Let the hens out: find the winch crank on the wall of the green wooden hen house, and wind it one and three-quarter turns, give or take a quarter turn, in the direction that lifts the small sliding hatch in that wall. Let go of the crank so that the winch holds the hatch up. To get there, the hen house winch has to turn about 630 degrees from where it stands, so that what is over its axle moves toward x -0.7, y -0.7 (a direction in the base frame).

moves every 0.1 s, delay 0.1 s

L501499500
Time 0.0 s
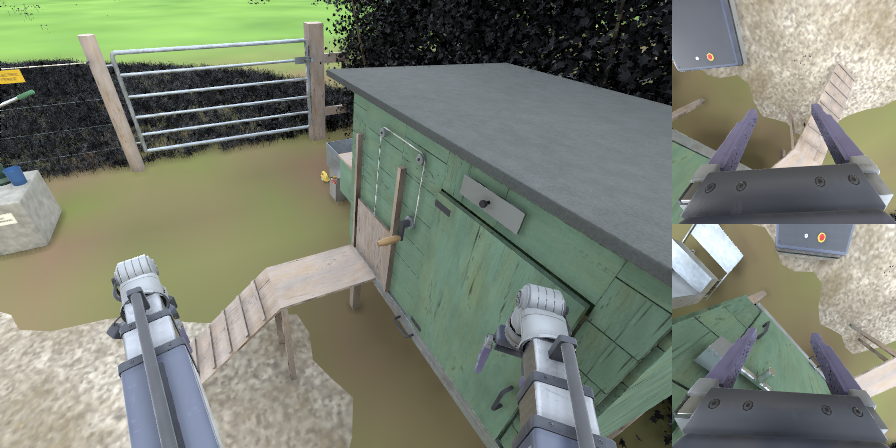C537 R592683347500600500407500538080e583620324 L403683367500600500407500538080e416620346

R500499500 L503499504501498499500
R500499499 L506499511502495498500
L511499521504491497500
R499500499 L517499529505487495500
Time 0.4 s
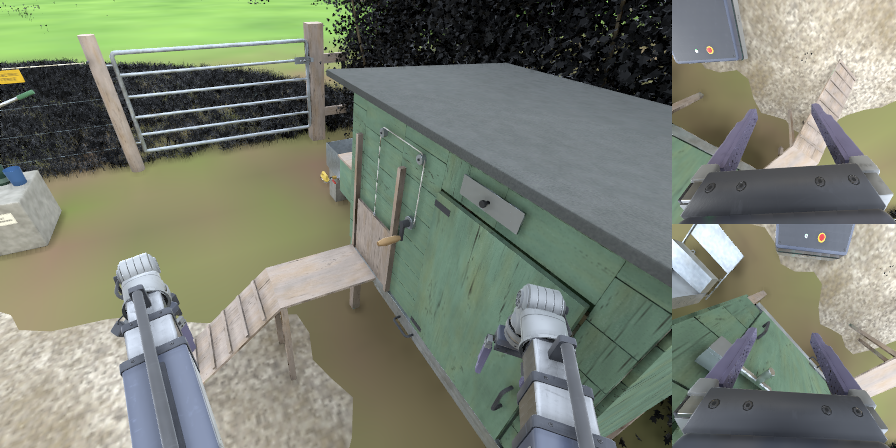C537 R592683347500600500407500538080e583620324 L404683370502600502406501533080e417620347

R498500498 L523498537505483492500
R498499498 L528496543506480490500
R498499498500499500500 L532494547506478488500
R498499497 L534493547505477487500
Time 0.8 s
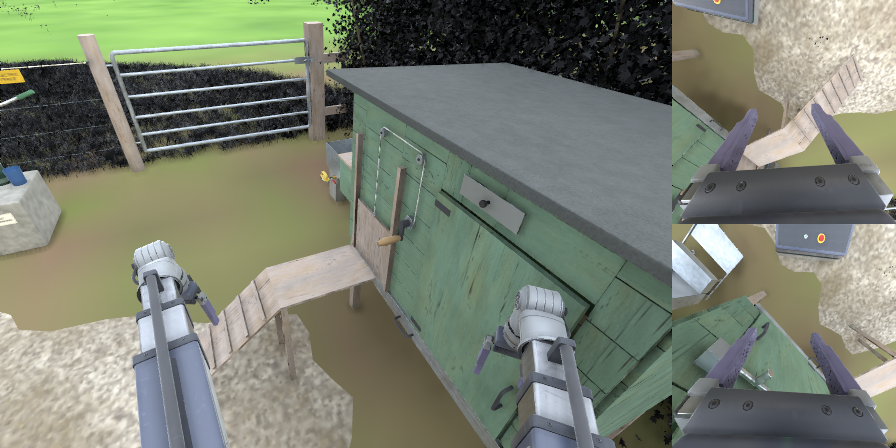C537 R591683347500600500407500538080e582620323 L415682387512599512401511507080e419620356

R498500497 L535492545504477486500
R498500498 L537491544503478485500
R498499498 L538490542501478484500
R498499497 L539488542500478483500
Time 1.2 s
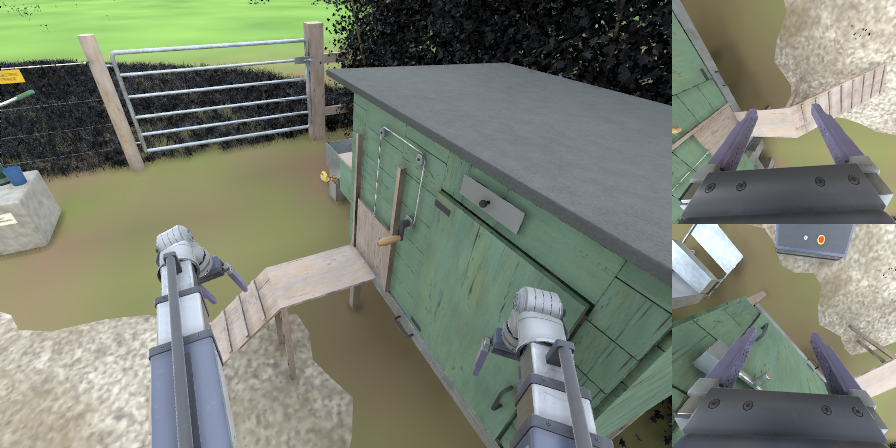C537 R590683346500600500407500537080e581620322 L430679407527594523408532476080e423620368

R498499497 L540487541499479482500
R498499497500499500500 L541486539497479482500
R498499498 L542485538496480481500
R499499498 L542484536495480481500
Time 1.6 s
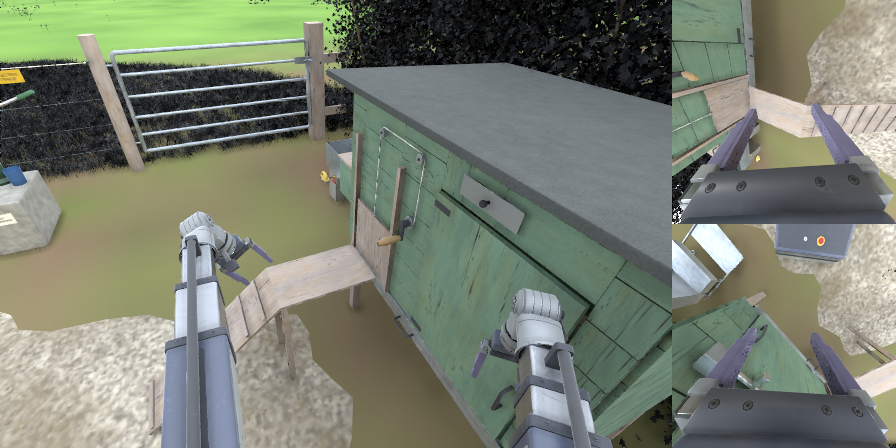C537 R589683345500600500407500536080e580620321 L448674424542586530432552448080e429620380

R499499497 L543483535493481480500
R498499497 L545481534492481479500
R497499497 L544480532491482479500
R498499497500499500500 L544480530489483479500
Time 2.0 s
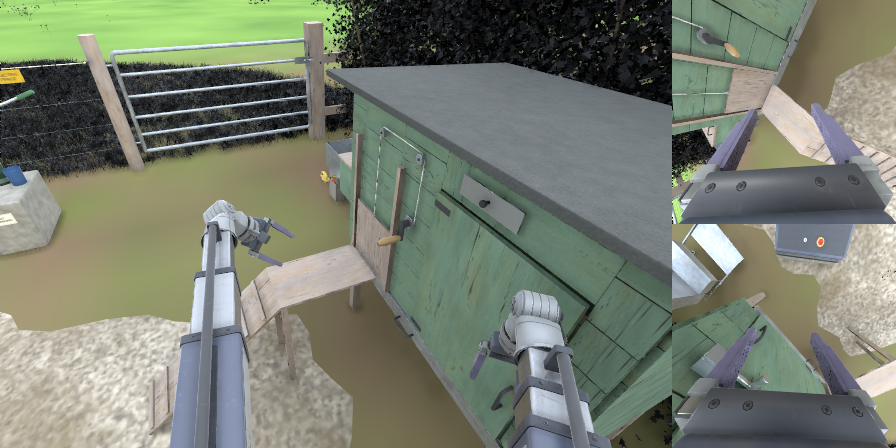C537 R588683344500600500407500536080e579620320 L467667439556575536467560427080e437620392

R498499497 L546479530488483478500
R498499498 L546478528487484478500
R498499498 L546477526485485478500
R498499497 L547476526484486477500
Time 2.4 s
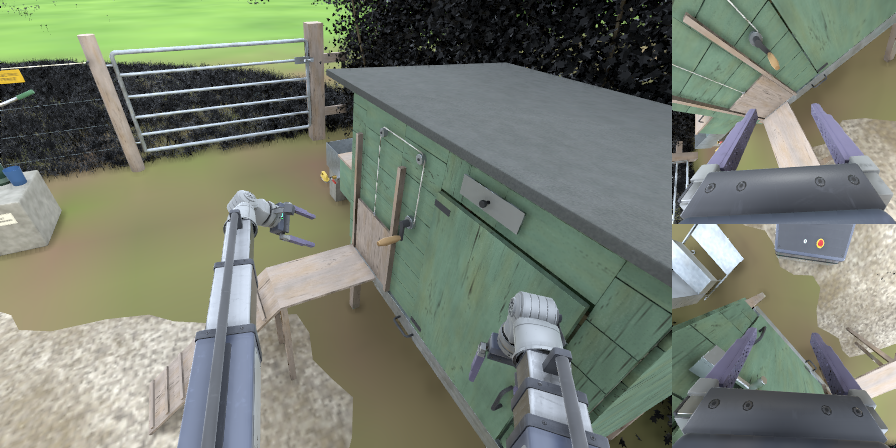C537 R587683343500600500407500536080e578620319 L486659452569561538505548413080e446620402

R498499497 L547476525483487477500
R498499497500499500500 L547475523481488477500
R498499497 L548474522480489476500
R498499497 L547474521479489476500
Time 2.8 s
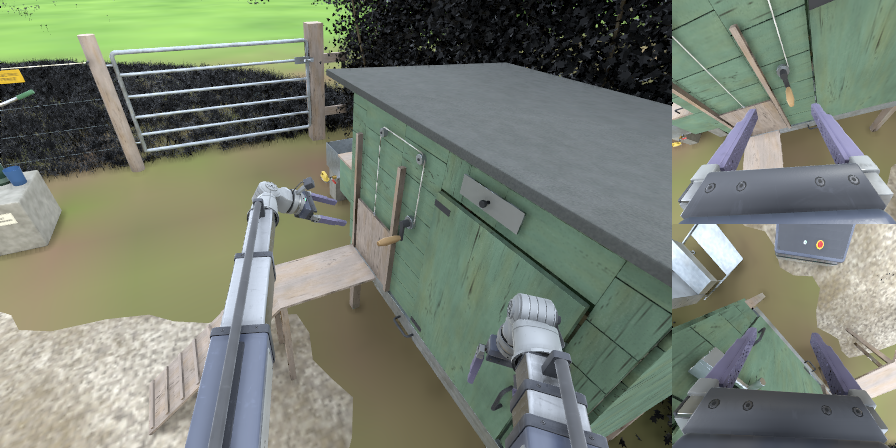C537 R586683342500600500406500535080e578620318 L507649463581546537534516407080e457620413

R498499498 L543476518480491479500
R498499498 L537479514483494482500
R498499498 L528482510486496485500
R499499498 L520486507489497489500
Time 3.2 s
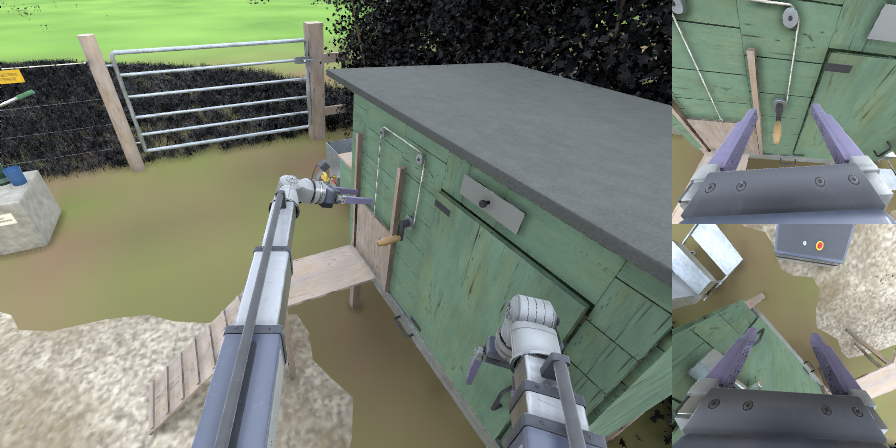C537 R585683341500600500406500535080e577620317 L524640470588532536544478413080e469620422

L513491504494498494500
L506495501498499497500
hold
R500499499 L499499499500500500500
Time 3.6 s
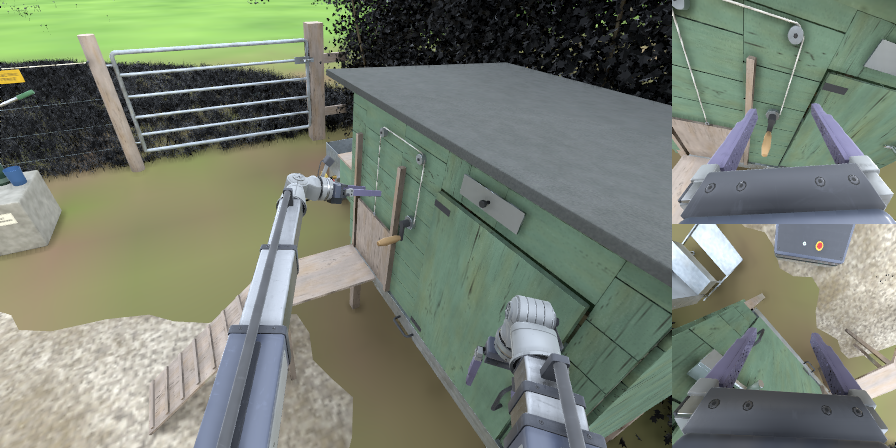C537 R585683341500600500406500535080e576620317 L529638472589527536544467416080e473620425

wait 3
R500499499 L500498498
hold
hold
L500499500
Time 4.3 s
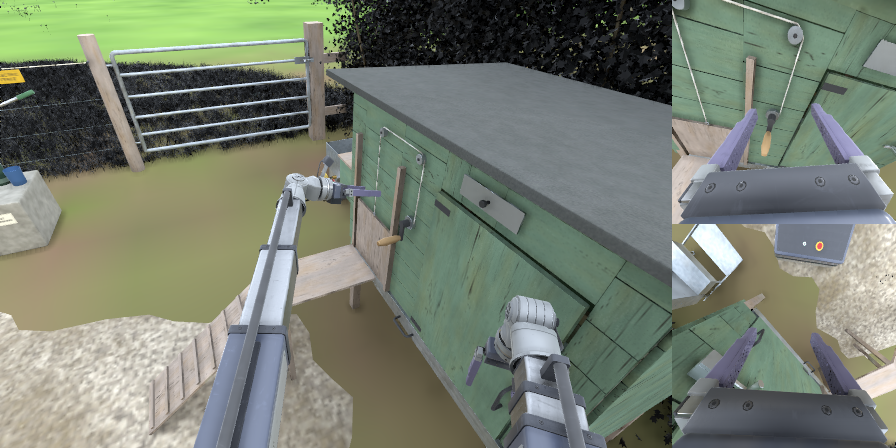C537 R585683340500600500406500535080e576620317 L529638472589527536544467416080e473620424

R501500499 L500500500
R501504499e501505499 L500504499e500505500
R500509499e501510500 L500509499e500510499
R500514500e500515500 L500514499e500515500
R500519500e500519500 L500518500e500519500
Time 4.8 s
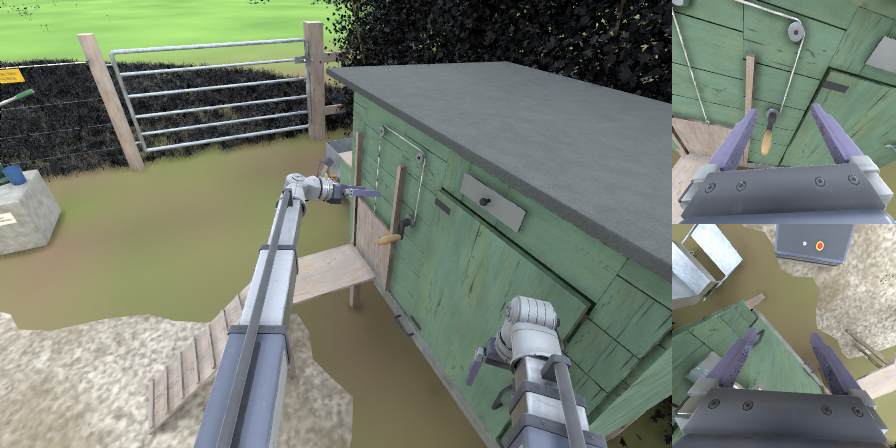C537 R585683340500600500406500535080e577620316 L529638472589527536544467416080e473620424

R500523500e500522500 L500522500e500522500
R500527499e500523499 L500526499e501523500
R500527499e501522499 L500526499e501522500
R500527499e501522500 L501525499e501522500
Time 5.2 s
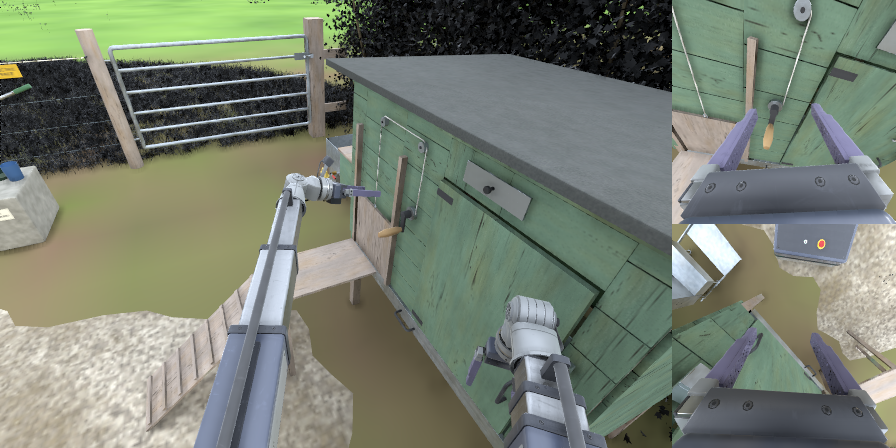C537 R585683340500600500406500535080e576620316 L529638472589528536544467416080e473620424

R500528500e501522500 L501525499e501522500
R500527500e501522500 L500523499e500522500
R500527499e500522500 L500523499e500522500
R500529499e500522499 L500524500e500522500
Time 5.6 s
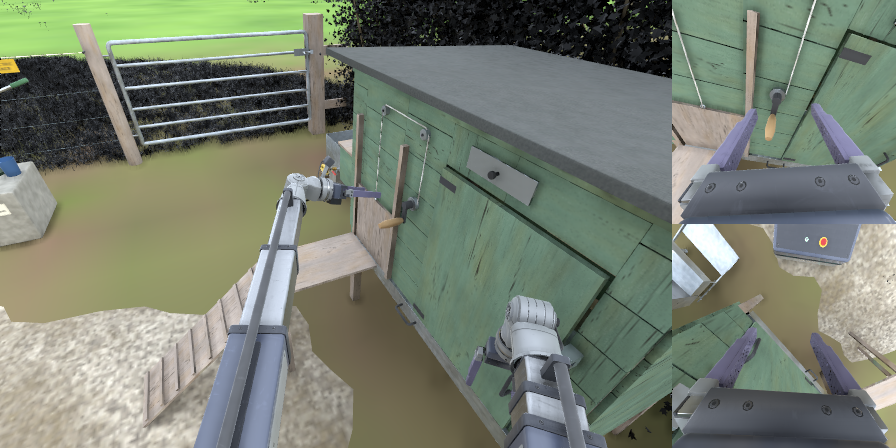C537 R585683340500600500406500535080e576620317 L529639472589529536544467416080e473620424

R500529499e501522500 L500524500e501522500
R500528500e501522500 L500524499e500522500
R500528500e501522500 L500523499e500522499
R500528499e501522500 L500523499e500522500
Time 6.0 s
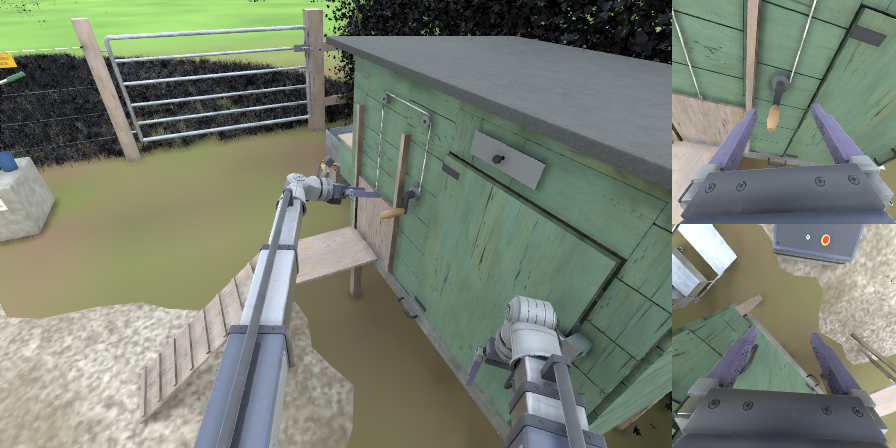C537 R585683340500600500406500535080e576620316 L529639472589529536544467416080e473620424

R500528499e501522499 L500524500e500522500
R500527500e501522500 L500523500e500522500
R500528500e501522500 L500523499e500522500
R500527499e501522500 L500523499e500522499
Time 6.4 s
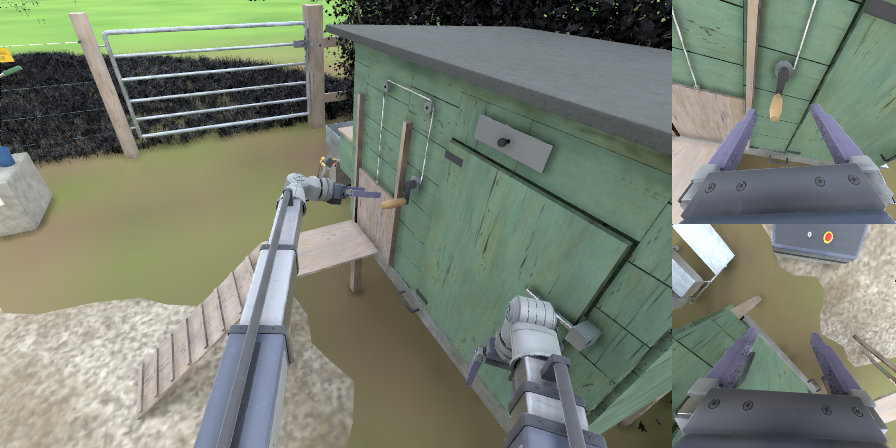C537 R585683340500600500406500535080e576620317 L529639472589529536544467416080e473620425

R500527499e501522499 L500523499e500522500
R501527500e501522500 L500523500e500522500
R501527500e501522500 L500523500e500522500
R500525499e501522500 L500521499e500522499
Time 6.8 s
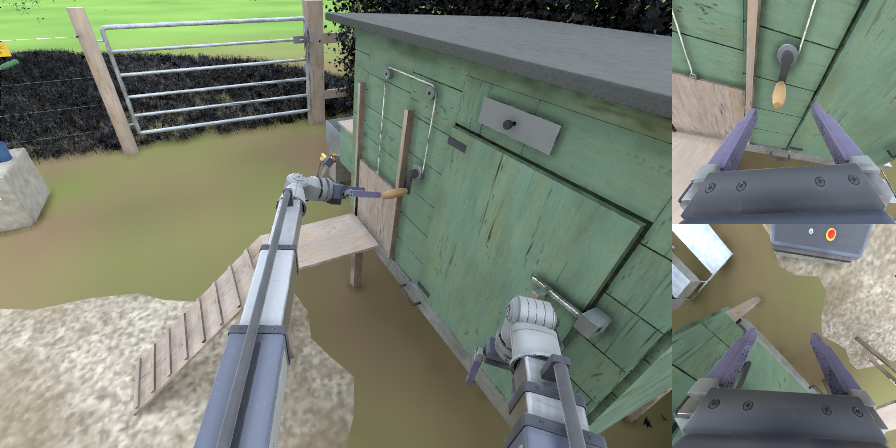C537 R585683340500600500406500535080e576620317 L529639472589529536544467416080e473620425

R500521499e500522499 L501517499e500522499
R500515500e500516500 L500512499e500516499
R500507500e500508500 L500506500e500508500
hold
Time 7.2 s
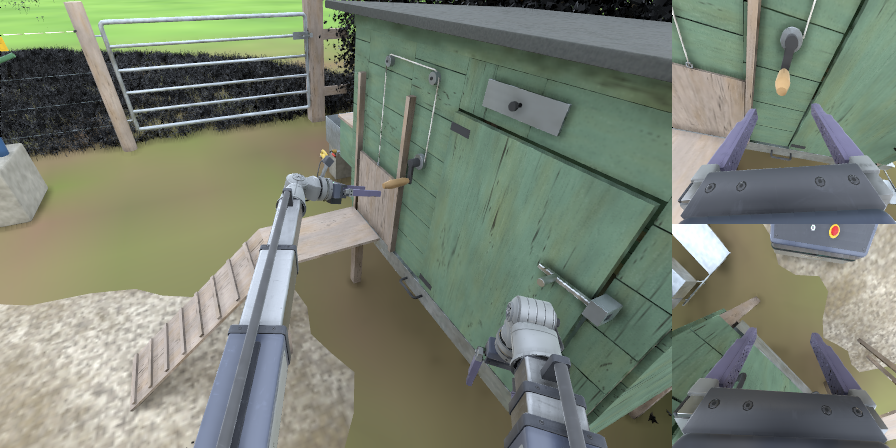C537 R585683340500600500406500535080e576620317 L529638472589527536544467416080e473620424

hold
L508498503498499499474
L516499509497498499500
L525499515495498498500
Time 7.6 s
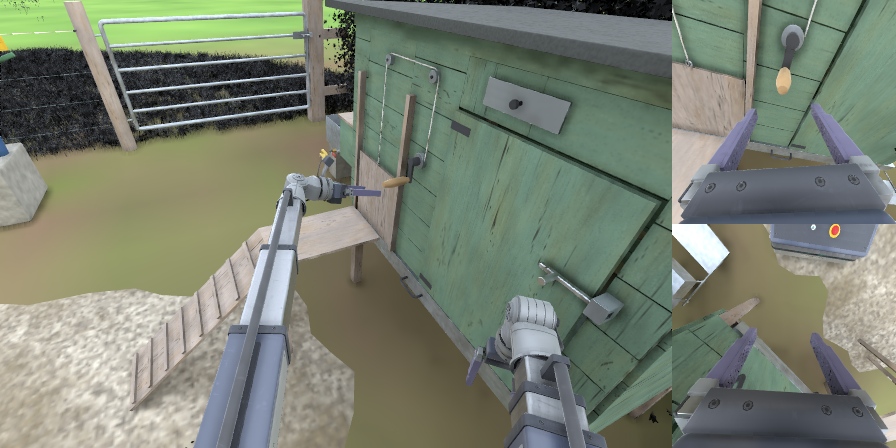C537 R585683340500600500406500535080e577620317 L530638473589527536544466417080e474620425

L532499518494497497500
L536498518496498498500
L536498516498499499500
L529499513
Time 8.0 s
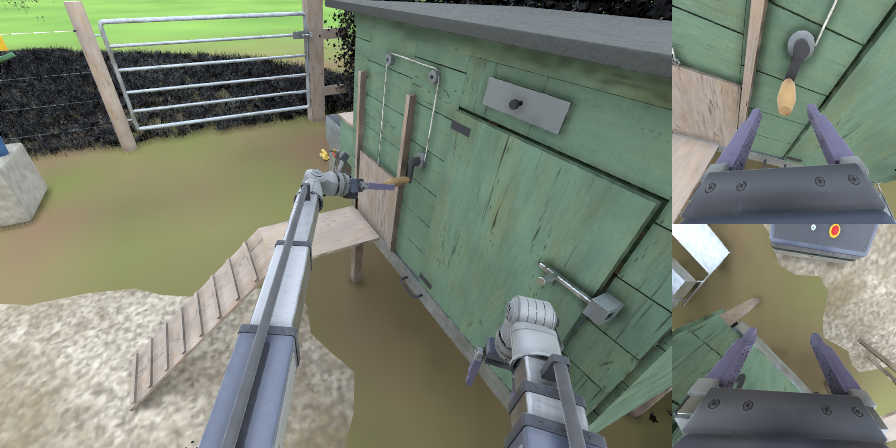C537 R585683340500600500406500535080e576620317 L543638480589527537545459421063e485620432

L521499508
L510498503
L504498500
hold
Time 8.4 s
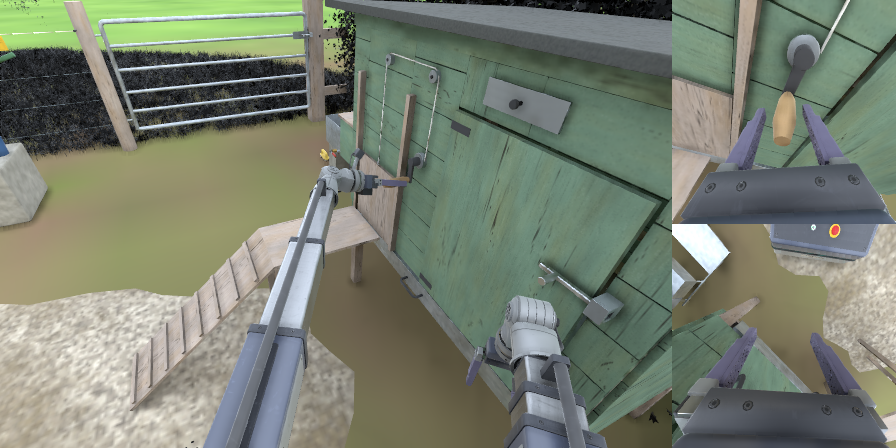C537 R585683340500600500406500535080e576620317 L552638484589527537545458421054e493620436

hold
L499499500500500500460
L499499500500500500460
L500499499500500500460
L500498499500500500460
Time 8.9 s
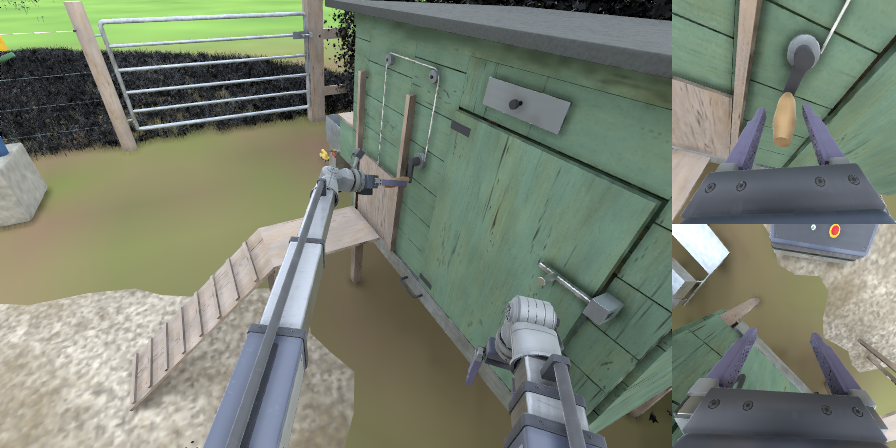C537 R585683340500600500406500535080e576620317 L552638484589527537545458421050e493620436

L500498499500500500460
L500499500500500500467
L499499501502499501500
L498499505508499503500
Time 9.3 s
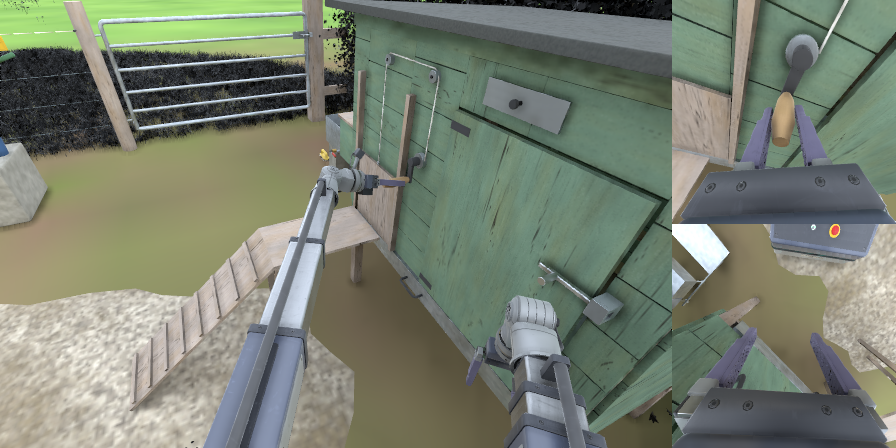C537 R585683340500600500406500535080e576620316 L552637484589527536545458421031e493620436

L496498510515499507500
L493497515524498510500
L491493520532497513500
L490487524541497517500
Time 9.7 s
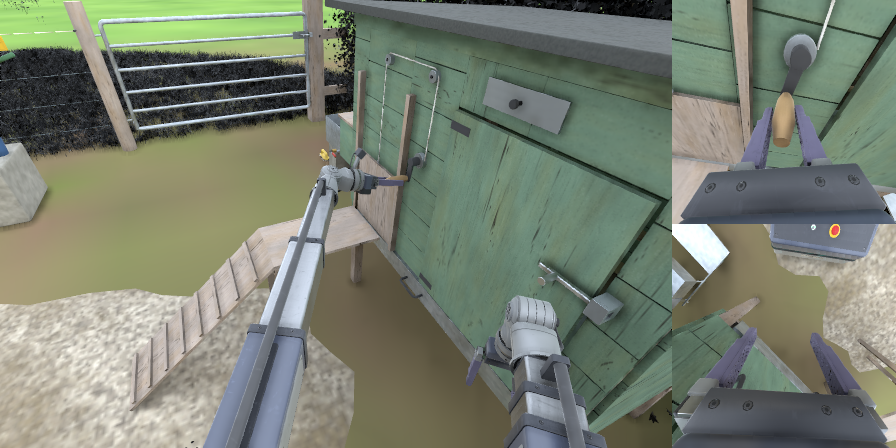C537 R585683340500600500406500535080e576620316 L551637487588526540546479414031e493620436

L489481526549497519500
L490474524552497520500
L491468520553497520500
L494464514553497519500
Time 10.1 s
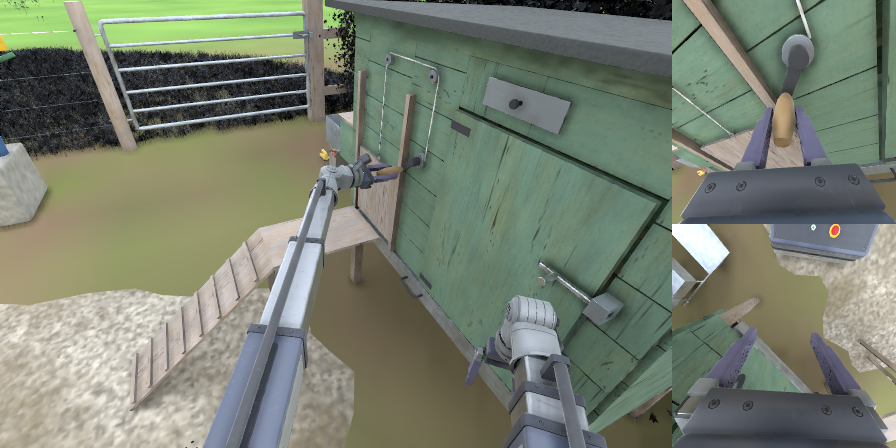C537 R585683340500600500406500535080e576620316 L547631495582517554541548423030e493620436

L496461508551497518500
L499460501551497517500
L502458495552498517500
L505455487553499517500
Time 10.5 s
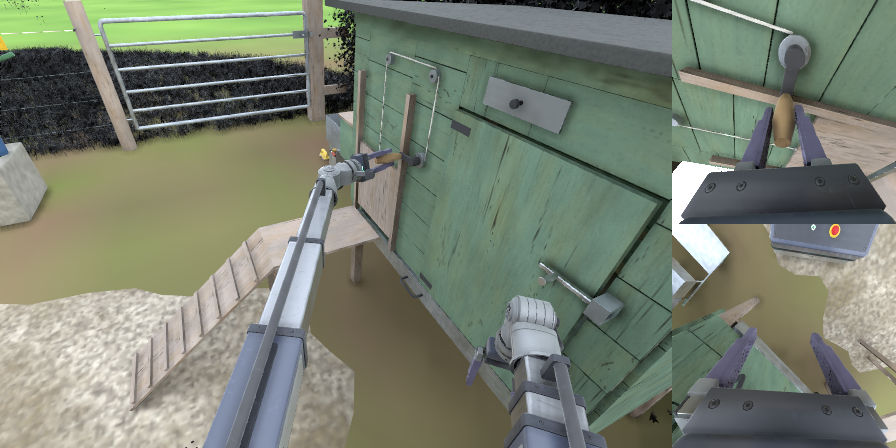C537 R585683340500600500406500535080e576620316 L546620498580499560517596480030e493620436

L508456480553500517500
L512461473553501518500
L514467468553502518500
L516473462553504519500
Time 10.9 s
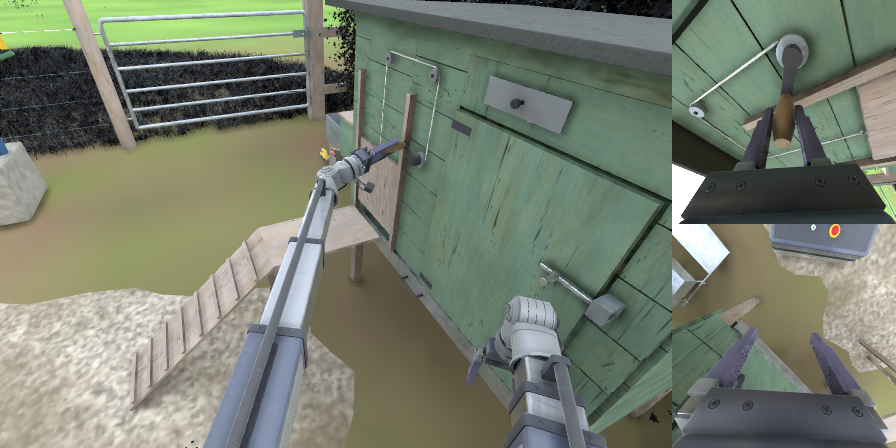C537 R585683340500600500406500535080e576620315 L548609493583480553487584552030e493620434

L518481458553505520500
L519490455553505522500
R500498498 L520500454553505523500
L518514456552506524500
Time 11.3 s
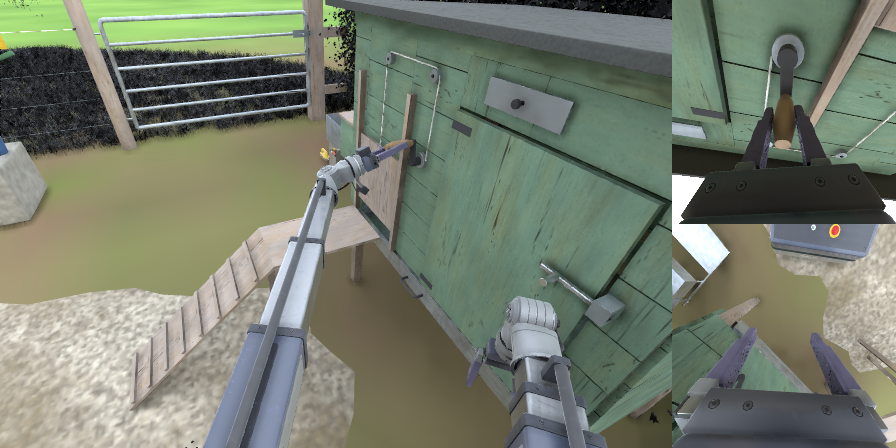C537 R585683339500600500406501535080e577620315 L552605483590473535469519593030e493620435

L514519468550505524500
L510525475551504525500
R501499499 L508529481550503525500
L505530488545503523500
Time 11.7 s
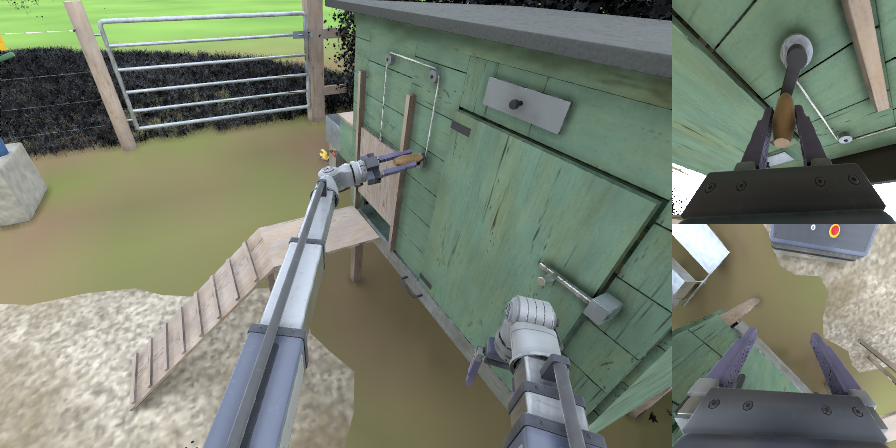C537 R584683340500600500406500535080e576620316 L558611471597485518477440576030e494620435

L502528493538502520500
L501523497529502517500
L499518499520502513500
L499513500511502510500
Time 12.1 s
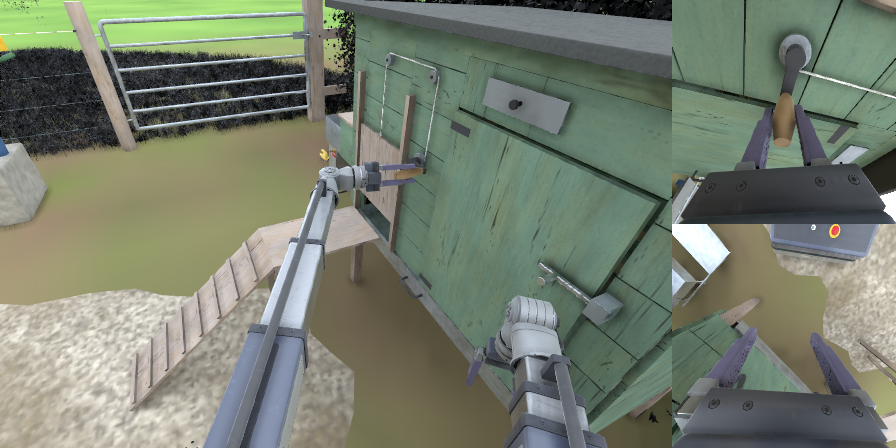C537 R585683340500600500406500535080e576620316 L559621469599500514496405529030e493620435

hold
L499506500500501505500
R500500500
L500509500500501504529
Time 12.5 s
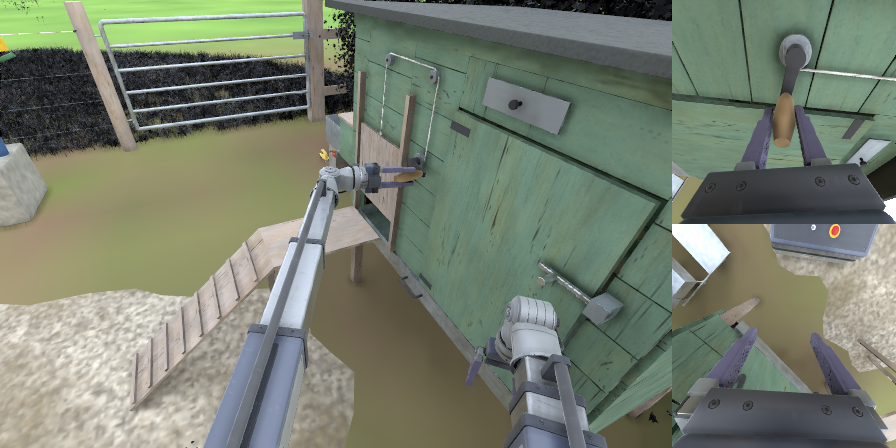C537 R585683340500600500406500535080e576620317 L559623469599504513501402519030e493620436

hold
hold
hold
R500499500
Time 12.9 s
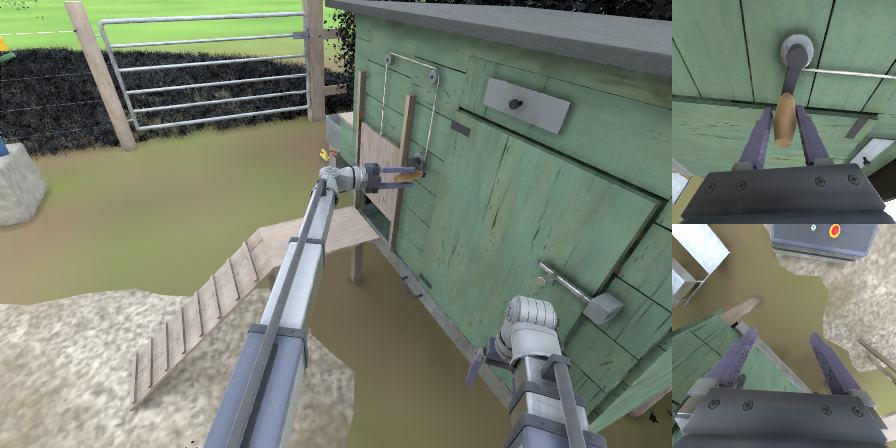C537 R585683340500600500406500535080e576620317 L559624469599505513503402518038e493620436

L500502499
L500500499499500501500
hold
L500499499499500500500
L500498499491499499500
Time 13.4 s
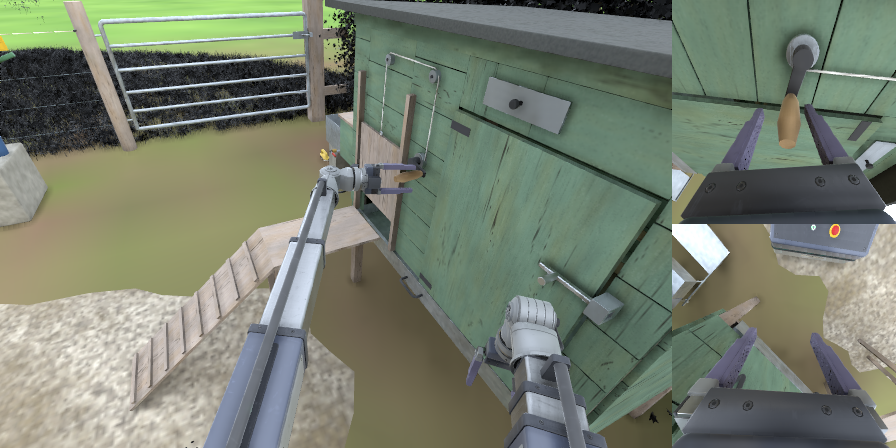C537 R585683340500600500406500535080e576620317 L559625469599507513504402519059e493620436

L500496499479499496500
L500494498464498493500
L500492498452498491500
L501493499446498491500
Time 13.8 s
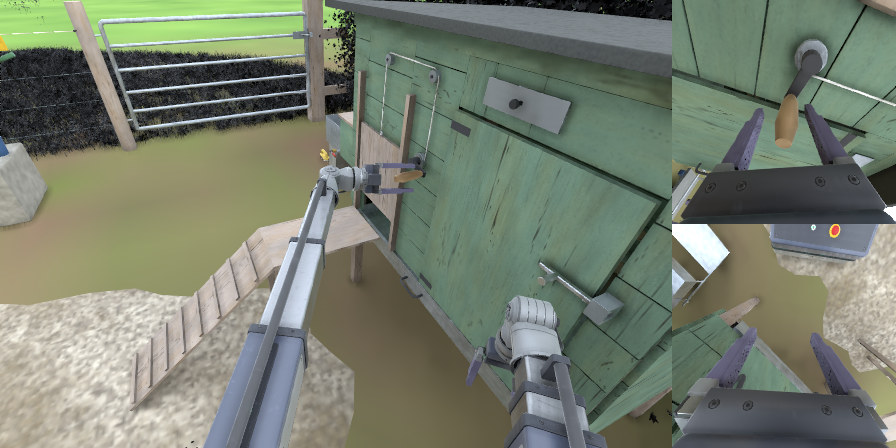C537 R585683340500600500406500535080e576620316 L559624469599505513499412548059e493620436

L501497500444498492500
L500499499444498493500
L500499499444498493500
L500499499444498493500
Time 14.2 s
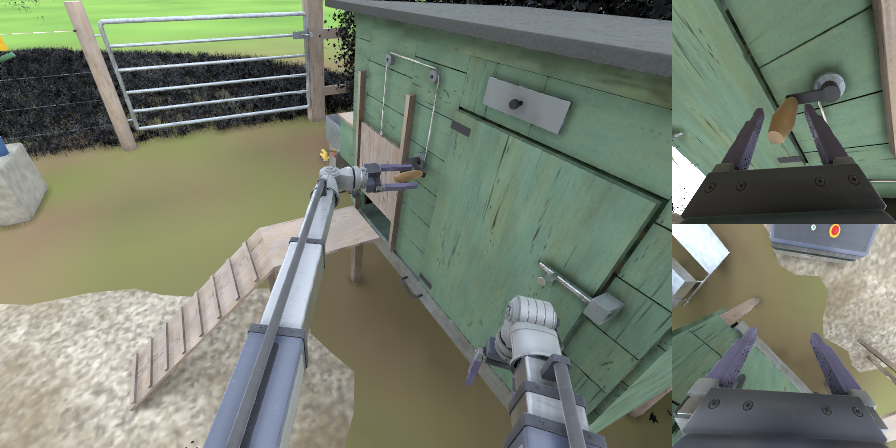C537 R585683340500600500406500535080e576620317 L559623468599503512489476596059e493620436

L500499499444498493500
L500498499444499493500
L500498500444499493500
L500499500444498493500
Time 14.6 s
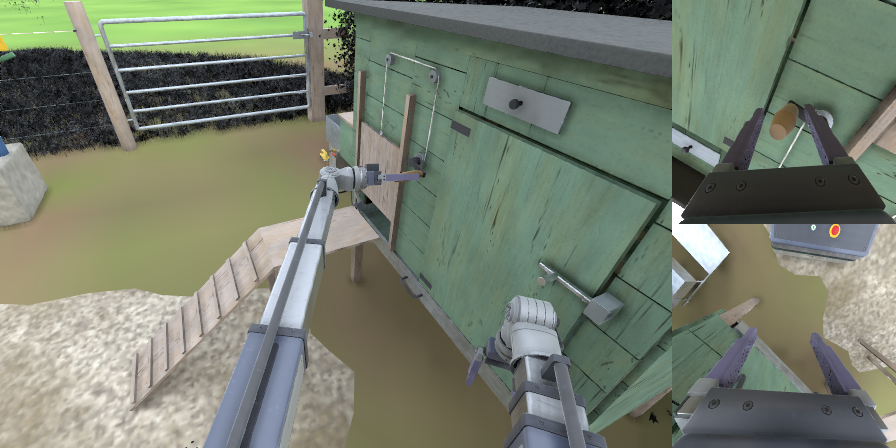C537 R585683340500600500406500535080e576620317 L559623468599503512488556582059e493620436

L500499499444498493500
L500498499444498493500
L500498499444498493500
L500499499444498493500
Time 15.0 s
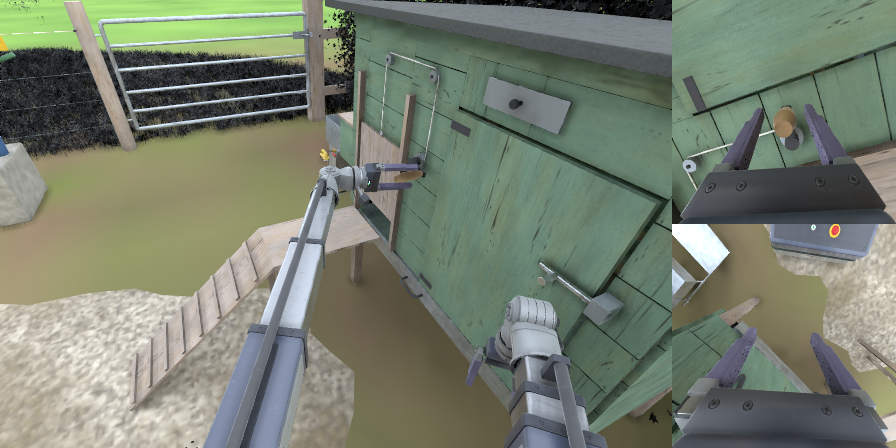C537 R585683340500600500406500535080e576620317 L559623468599503512495599513059e493620436

L500499499444498493500
L500498500443498493500
L500498500443498493500
L500498499444499493500
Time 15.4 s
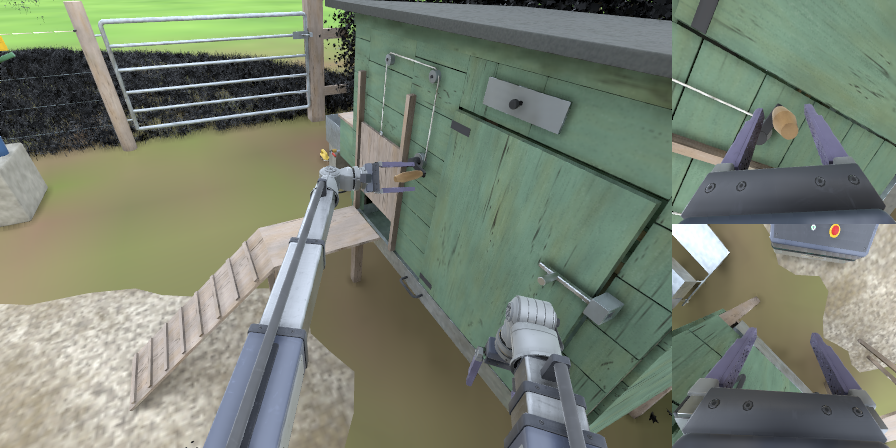C537 R585683340500600500406500535080e576620317 L559623468599503512506575435059e493620436

L500498499444498493500
L500498500444498493500
L500498499444498493500
L500499499444498493500
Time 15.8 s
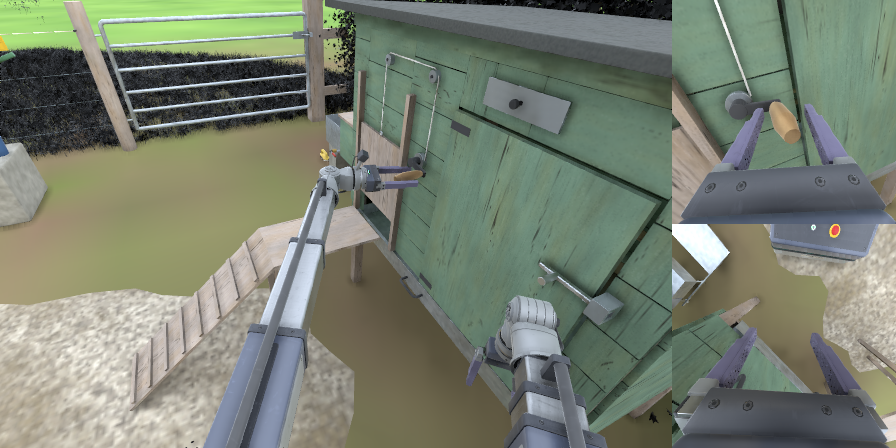C537 R585683340500600500406500535080e576620317 L559623468599503512512501401059e493620436

L500499499444498493500
L500499500444498493500
L500498500445498493500
L500498499453499494500
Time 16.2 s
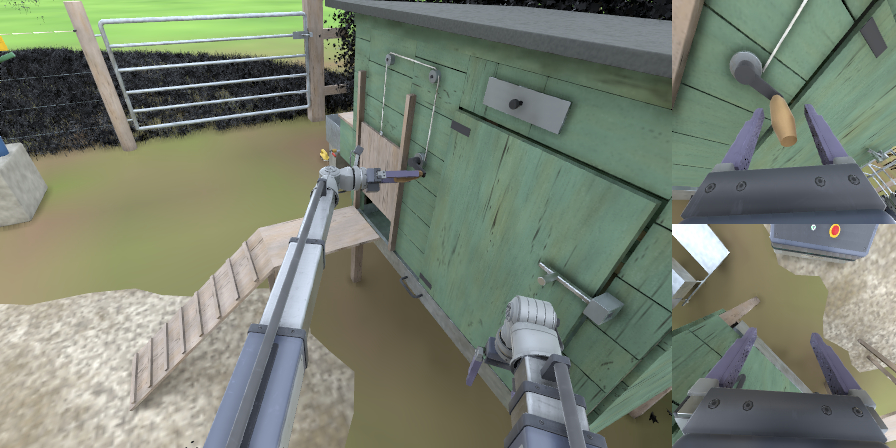C537 R585683340500600500406500535080e576620317 L559623468599503512511427433059e493620436

L500499499465499496500
L500499500480499498500
hold
L500499499499500500500
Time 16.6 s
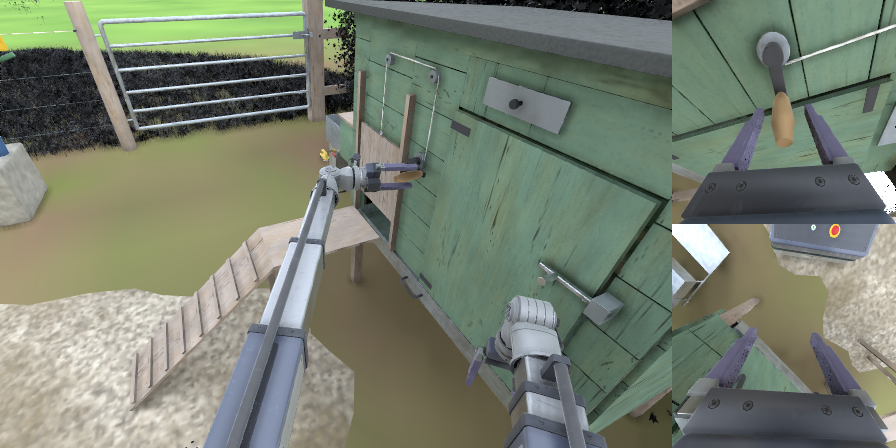C537 R585683340500600500406500535080e576620317 L559623468599503512505402480059e493620436

hold
L500498499500500500460
L500498499500500500460
L500499499500500500460
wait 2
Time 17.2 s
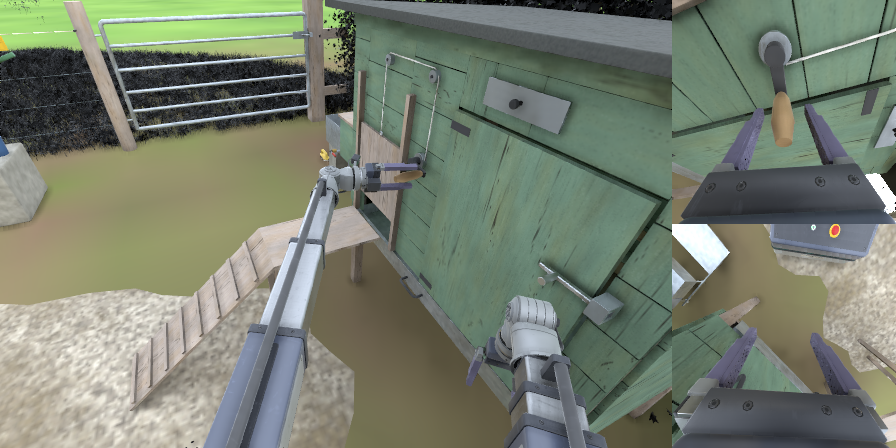C537 R585683340500600500406500535080e576620317 L559623468599503512505402482056e493620436

L500498500500500500460
L500498500500500500460
L500499499500500500466
L500498499
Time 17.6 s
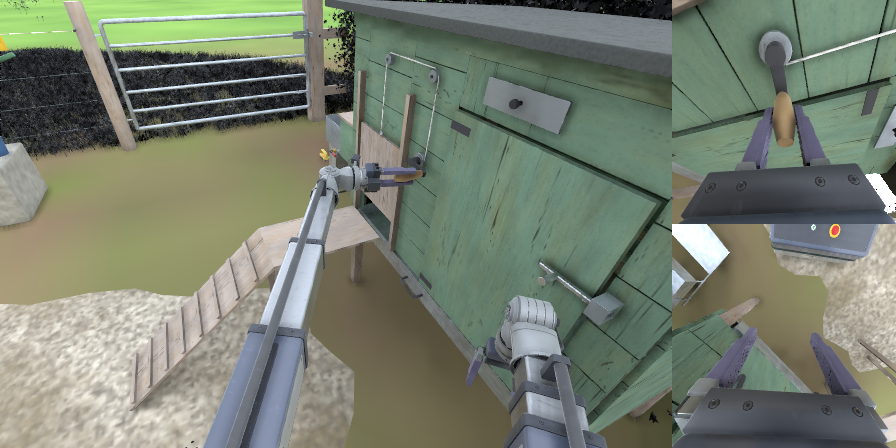C537 R585683340500600500406500535080e576620316 L559623468599503512505402482029e493620436

hold
L500499499501500500500
L500502500506500503500
L499507501514500506500
L498513503523500510500
L497518506531500513500
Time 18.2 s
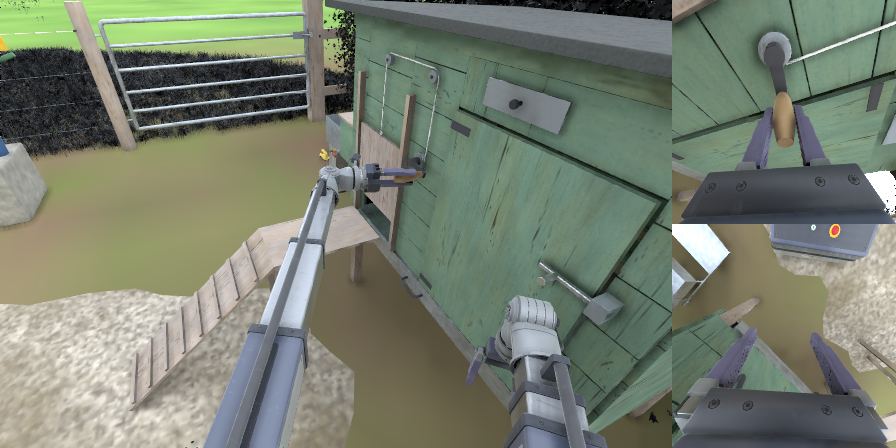C537 R585683340500600500406500535080e576620317 L559624469599506513509404473029e493620436

L495521512540500517500
L492523518548500520500
L490520523551500521500
L488515527552500522500
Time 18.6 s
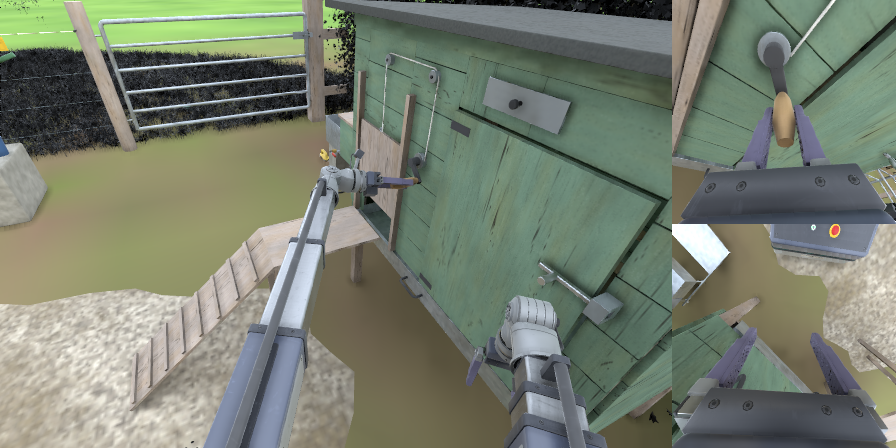C537 R585683340500600500406500535080e576620317 L557633473596520520528438427029e493620436

L487508530552499522500
L486502532553499522500
L486494532553499522500
L487487531552499522500
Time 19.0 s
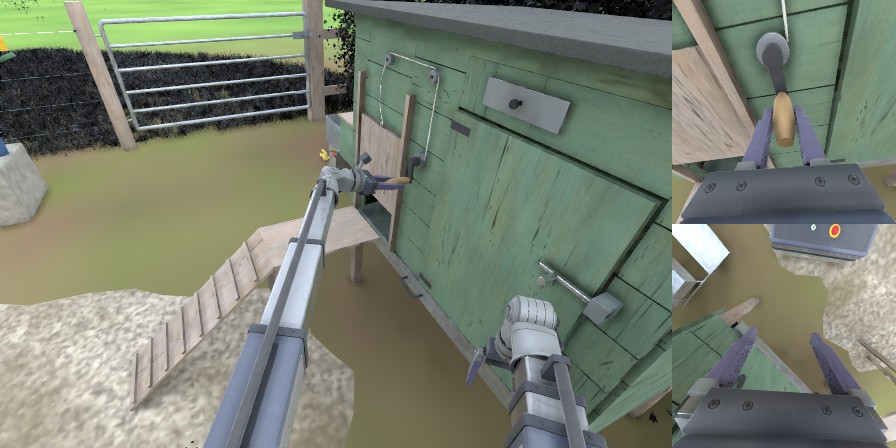C537 R585683340500600500406500535080e576620317 L552637485588527539535517408029e493620436

L488480528552499521500
L490475524552499521500
L492470518551499521500
L495467512550499520500
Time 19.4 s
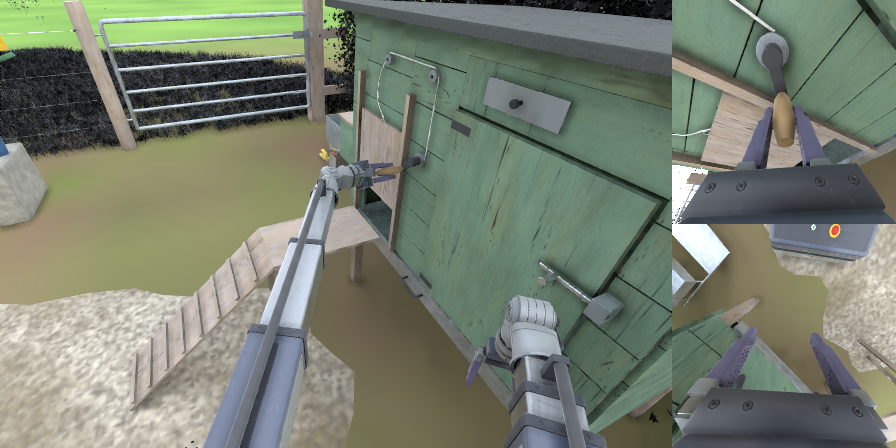C537 R585683340500600500406500535080e576620316 L547631496581516556517585451029e493620435

L498466506549499519500
L500466500548499519500
L503466494548500519500
L505465488550500520500
